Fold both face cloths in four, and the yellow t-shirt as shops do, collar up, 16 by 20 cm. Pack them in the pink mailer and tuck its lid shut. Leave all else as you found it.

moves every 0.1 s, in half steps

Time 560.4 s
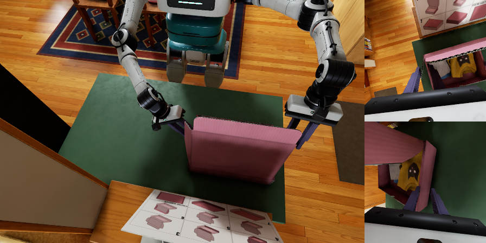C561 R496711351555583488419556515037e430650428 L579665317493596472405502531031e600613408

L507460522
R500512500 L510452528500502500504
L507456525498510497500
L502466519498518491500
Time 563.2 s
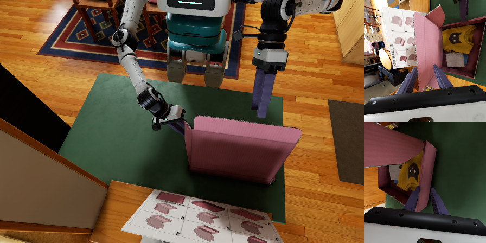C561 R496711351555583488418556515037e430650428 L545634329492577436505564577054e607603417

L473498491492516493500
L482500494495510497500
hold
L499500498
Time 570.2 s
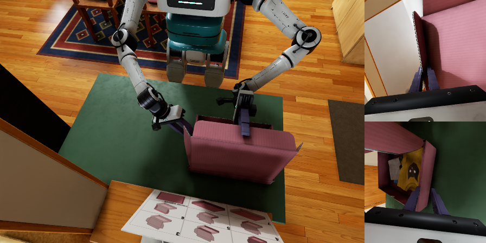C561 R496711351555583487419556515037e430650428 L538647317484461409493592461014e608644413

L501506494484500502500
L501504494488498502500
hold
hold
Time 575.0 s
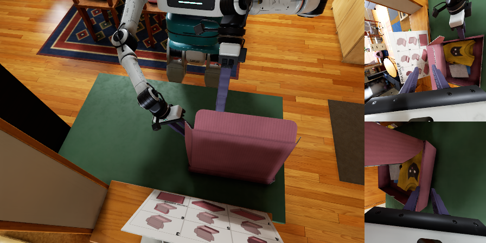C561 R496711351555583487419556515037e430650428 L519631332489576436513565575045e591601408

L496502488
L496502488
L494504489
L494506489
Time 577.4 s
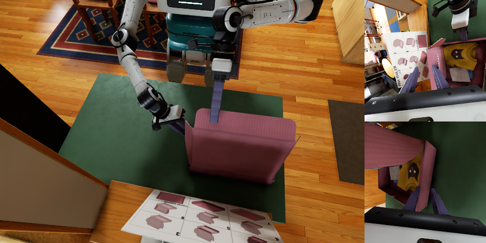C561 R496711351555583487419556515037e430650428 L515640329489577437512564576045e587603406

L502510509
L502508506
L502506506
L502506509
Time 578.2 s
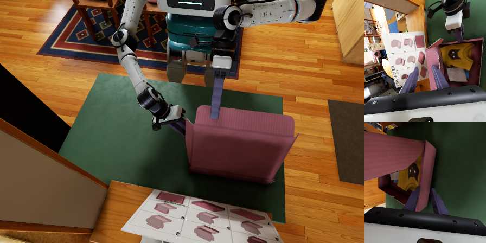C561 R496711351555583487419556515037e430650428 L516641333489577437512564576045e590604406

L502508509
L502508509
L502508506
L502508506
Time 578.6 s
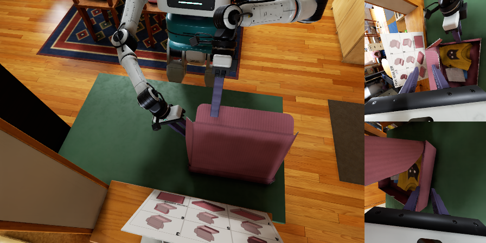C561 R496711351555583487419556515037e430650428 L516643335489577437512564576045e591604407

L502508509
L502508509
L502508506
L502508506
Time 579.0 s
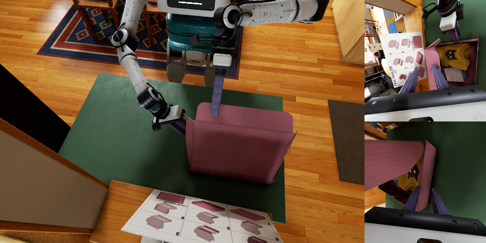C561 R496711351555583487419556515037e430650428 L516644337489577437512564576045e592605407

L502510509
L502510509
L502508506
L502508506
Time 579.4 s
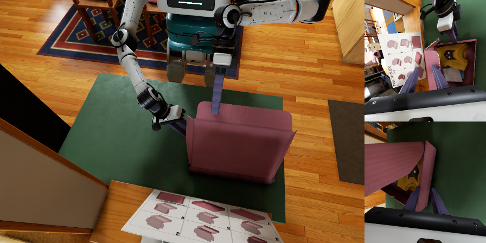C561 R496711351555583487419556515037e430650428 L517645340489577437512564576045e593605408

L502510506
L502510506
L502510509
L502508509
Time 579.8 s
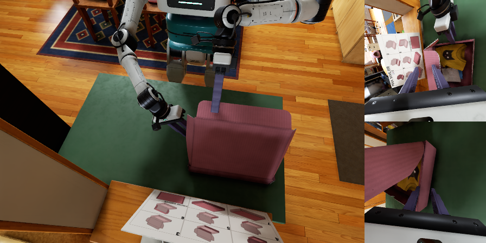C561 R496711351555583487419556515037e430650428 L517647342489577437512564576045e595606408

L502508506
L502510506
L502510509
L502510509e505496503
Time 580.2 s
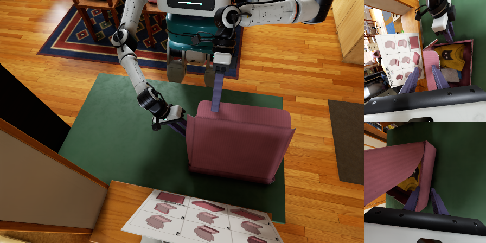C561 R496711351555583488419556515037e430650428 L517648343489577437512564576044e596607408

L502510509
L502508509
L501510507
L501510507
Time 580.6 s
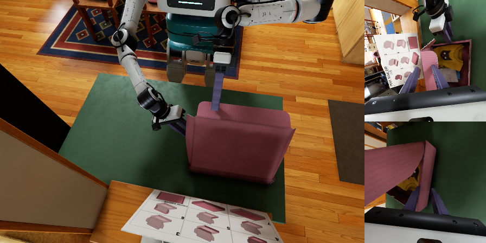C561 R496711351555583488419556515037e430650428 L518650345489577437513564576044e597606409

L502510509
L503510508
L502512506
L502512506
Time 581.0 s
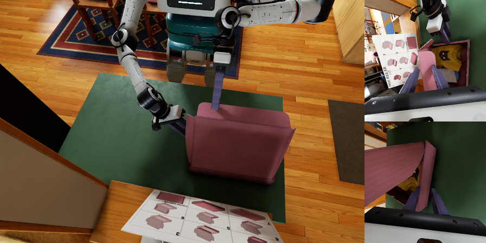C561 R496711351555583487419556515037e430650428 L518651347489577437512564576044e597607409

L502510509
L502510509
L502510506
L501510504
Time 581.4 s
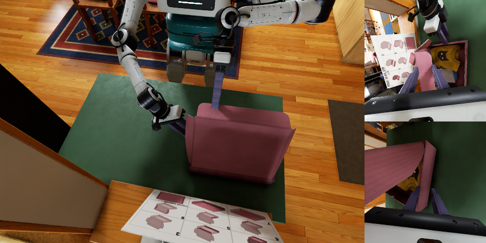C561 R496711351555583487419556515037e430650428 L518653349489577437512564576045e598608409

L502512506
L502510506
L502512506
L502512503
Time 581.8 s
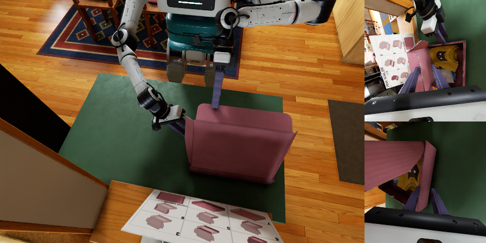C561 R496711351555583487419556515037e430650428 L519655351489577437512564576045e599608409

L502512503
L502512506
L502512506
L501512504
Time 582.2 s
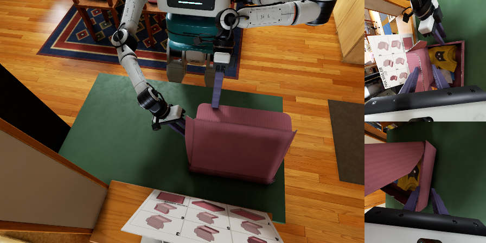C561 R496711351555583487419556515037e430650428 L519657352489577437512564576045e600609410

L501512504
L501512504
L501512504
L501512504
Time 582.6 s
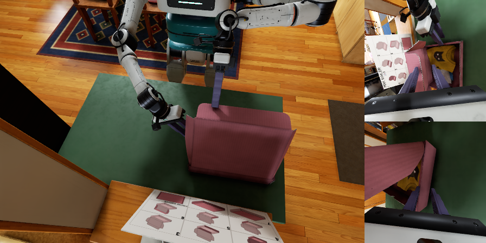C561 R496711351555583487419556515037e430650428 L519659354489577437512564576045e600610410

L502512506
L501514504
L501514504
L501512504
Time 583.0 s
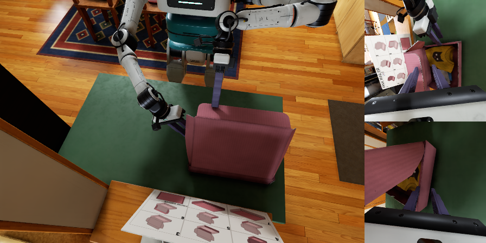C561 R496711351555583487419556515037e430650428 L519661355489576436512564575045e601611410

L501512504
L501514504
L501514504
L501510504
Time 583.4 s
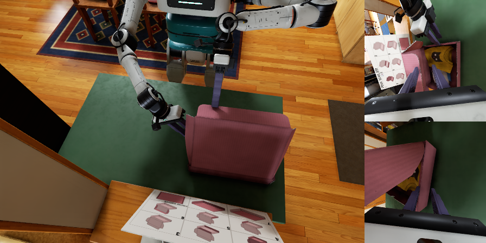C561 R496711351555583487419556515037e430650428 L520662356489576436512564575045e601611410

hold
hold
hold
L499498493
L497490487
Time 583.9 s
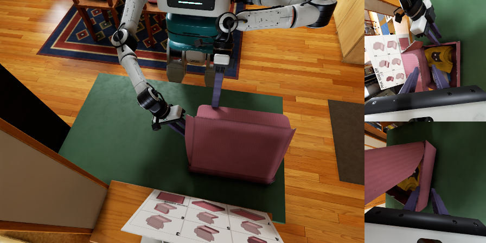C561 R496711351555583487419556515037e430650428 L520662356489577437512564576045e601612410

L497478480502502499500e493484501
L495468471
L492466468
L494466467
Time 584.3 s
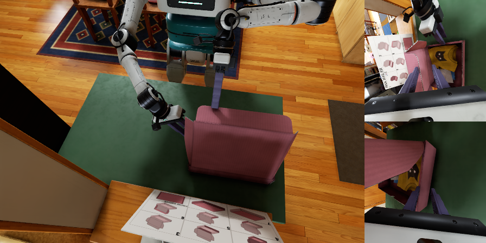C561 R496711351555583487419556515037e430650428 L519655350489577437513564576045e599608409

L494470467
L494470464
L493470459
L493470459
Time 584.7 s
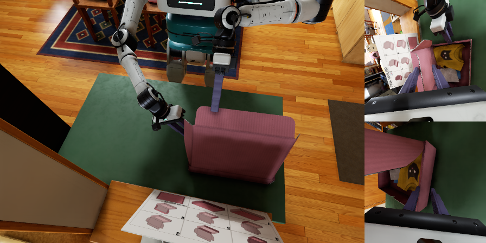C561 R496711351555583487419556515037e430650428 L517648343489577438513563576045e596606408

L499470473498502501500
L506468488498506501503
L518464496500508500500
L527462502500510500504e528488519
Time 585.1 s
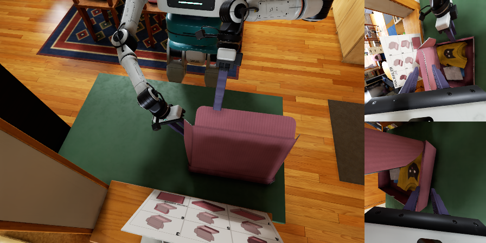C561 R496711351555583488419556515037e430650428 L519641340486577438517564575045e596605409

L534464504500510500500
L539468505500510500505
L538474500500510500500
L538482496500510500500
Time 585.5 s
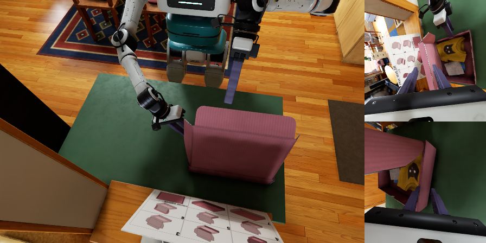C561 R496711351555583487419556515037e430650428 L528634341481577439523564573050e604604414

L537492491500510500500
L535496490502512499500
L537496489502512499500
L538496487502512499503
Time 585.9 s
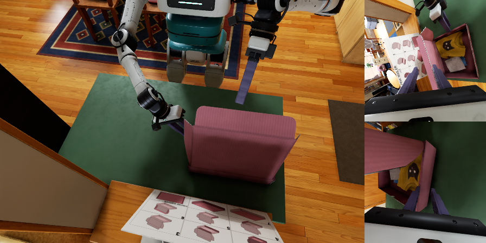C561 R496711351555583488419556515037e430650428 L536632339476577441530563571050e610607417

L538498487502512499500
L539498485501512502500
L540498483501512502500
L542498482502512499500e516504513
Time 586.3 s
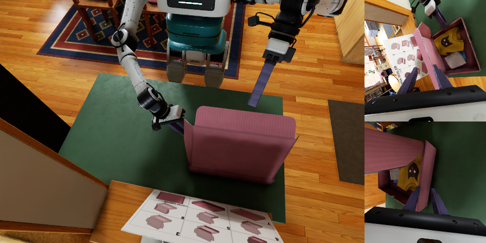C561 R496711351555583487419556515037e430650428 L544632336471578445536563569053e614610420

L542498482502512499500
L542500479502512499500
L544500478502512499503
L544500475500512500500
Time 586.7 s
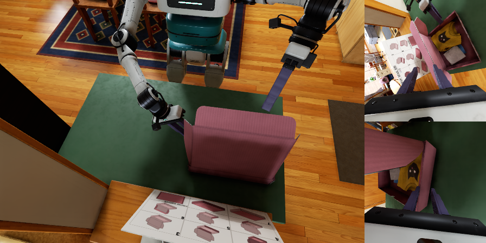C561 R496711351555583487419556515037e430650428 L554631332466579449544561566053e616611421

L541500475500510500500
L537502476502510499500
L526502482
L517502486500504500500
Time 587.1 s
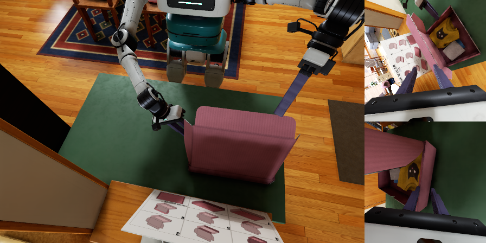C561 R496711351555583488419556515037e430650428 L561631328463579451548561563056e616612421

L508500494
hold
hold
hold
R497510500 L511502494500502500500
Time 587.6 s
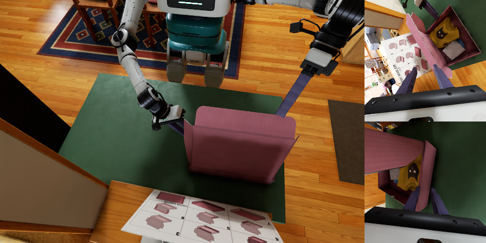C561 R496711351555583487419556515037e430650428 L561631328463579451548561563056e616612421

R496506501 L524504489500506500500
R493498501 L539506482500510500500
R488488502500500503503 L548510477500512500500e495498494
R487474503 L549514479500514500500e493498495
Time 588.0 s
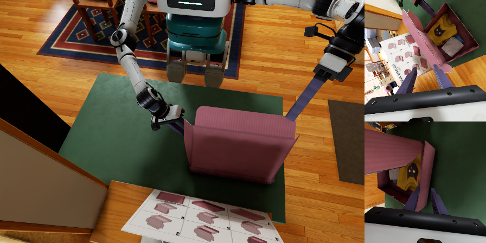C561 R495710351554583488418555515036e428649428 L569632324459579454552561559056e615612420

R485470504500502500507 L549516479499514498500
R480468501500508500500 L549520479499514498500
R475462497500516500504 L547526478498512497500
R467456493499522498500 L545536480496510495500
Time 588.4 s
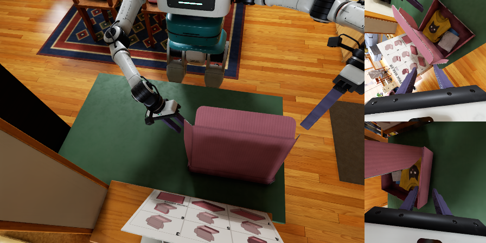C561 R490702351553584484419555520047e421646429 L580636320455579458559561553056e612613417

R460454488499526496505 L545546480496510495500
R459450481499528496500 L541550478496510495500
R461448477499526498504 L535552480497510492500
R470448472499526498500 L523544484497508492500
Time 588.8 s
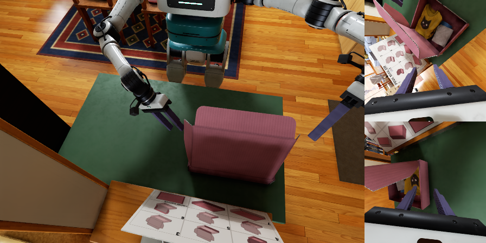C561 R482691347550582472426557535056e413642432 L588647315455580460565560546056e608616413

R481448469499526498500 L513532487496506495500
R490446465498526501500 L505524491
R495444458497526502500 L499516493
R498442453498524501500 L495512494
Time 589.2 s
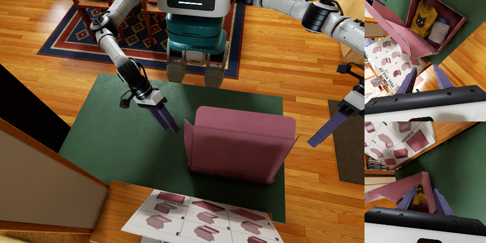C561 R479679340543582462434557549056e414635430 L590653313455580460568559543056e606618411

R500440449498524501500 L493510495
R506444452497526502500 L492510496
R510452459497526502500 L491510495
R514466466496524501500 L488514494
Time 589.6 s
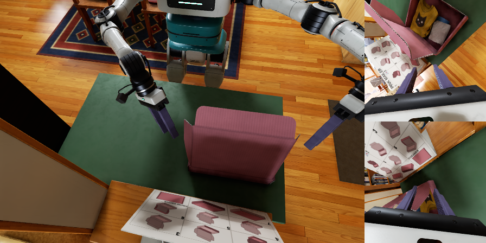C561 R480667329534582454444557560056e424626427 L588655312456580460568559543056e606619411

R519480475497522502500 L485520491
R530490484498514501500 L483526488
R541496490 L479530486
R535502495 L483530488
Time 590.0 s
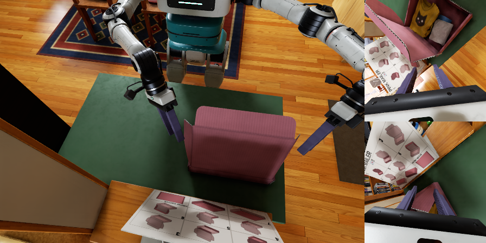C561 R486664325529581449450558565056e432623425 L584660310455580460568559543056e604621410

R524502499 L488520492
R513500500 L495510497
hold
hold
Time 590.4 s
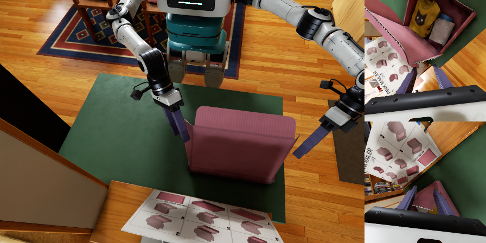C561 R490664325529581449450558564056e435623424 L583663309456580460568559543056e603623409

hold
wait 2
L500498500
hold
L498498501
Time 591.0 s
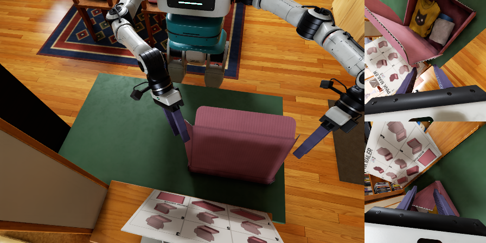C561 R490664325529581449450558564056e435623424 L583663309456580460568559543056e603623409

hold
hold
R502498499 L498500501502502499500
R506496498 L494500502
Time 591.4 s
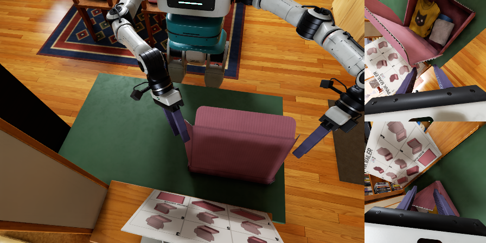C561 R490664325529581449450558564056e435623424 L582663309456581461568559543056e603622409

R512494498 L488502504503500500500
R517494499502502499500 L487504506503500500500
R520496499 L484502505503500500500e503492500
R519498498 L482500504503500500500
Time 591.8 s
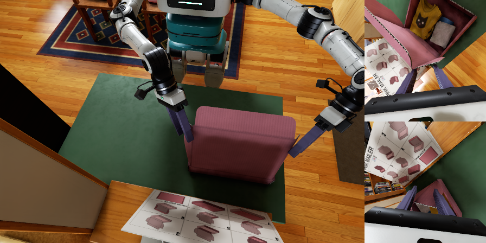C561 R493663325529582450451558565056e439622424 L579663310456581462568558545056e603622409

R517500499 L482500506503500500500
R517502499502500499500 L482502506
R518502501 L485504507503500500500
R520502502502500499500 L483502508
